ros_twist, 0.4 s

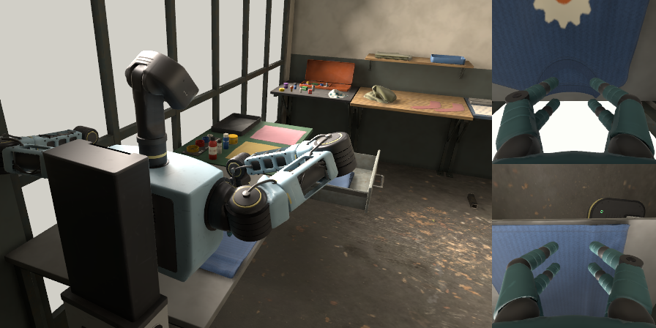R 353 -61 834, -1 0 -100, -100 -9 1, 44, tips 18 -30 131, 19 30 131, -19 30 131, -19 -30 131. L 301 529 833, -1 0 -100, -100 -8 1, 44, tips 18 30 131, 19 -30 131, -19 -30 131, -19 30 131. Base. Camera -551 -536 1512, 82 41 -40, 46 -89 3

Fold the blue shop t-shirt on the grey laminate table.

right_twist: {linear: {x: 0.109, y: 0.013, z: -0.002}, angular: {x: 0.00, y: 0.00, z: 0.00}}
right_gripper: {position: 0.045}
right_thumb: {thumb_x: 0.000, thumb_y: 0.000, thumb_z: 0.000}
right_index: {index_x: 0.000, index_y: 0.000, index_z: 0.000}
right_middle: {middle_x: 0.000, middle_y: 0.000, middle_z: 0.000}
right_ring: {ring_x: 0.000, ring_y: 0.000, ring_z: 0.000}
left_twist: {linear: {x: 0.108, y: 0.013, z: -0.001}, angular: {x: 0.00, y: 0.00, z: 0.00}}
left_gripper: {position: 0.046}
left_thumb: {thumb_x: 0.000, thumb_y: 0.000, thumb_z: 0.000}
left_index: {index_x: 0.000, index_y: 0.000, index_z: 0.000}
left_middle: {middle_x: 0.000, middle_y: -0.004, middle_z: 0.000}
left_ring: {ring_x: 0.000, ring_y: 0.003, ring_z: 0.000}
cmd_vel: {linear: {x: 0.000, y: 0.000}, angular: {z: 0.000}}
